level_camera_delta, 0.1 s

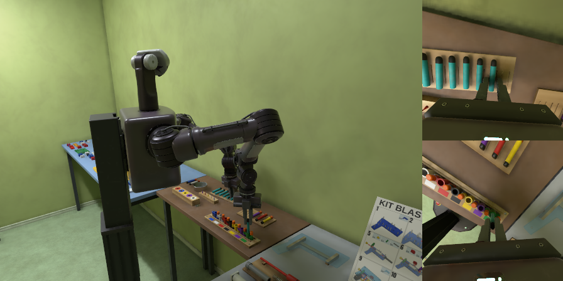R 120 653 1118, 1 100 -1, 97 -1 -25, 9. L 85 717 1489, 8 99 6, 68 -1 -73, 18. Base. Camera 741, -1 26 97, 100 5 0

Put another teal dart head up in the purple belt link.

R500505500500500500499 L500501500
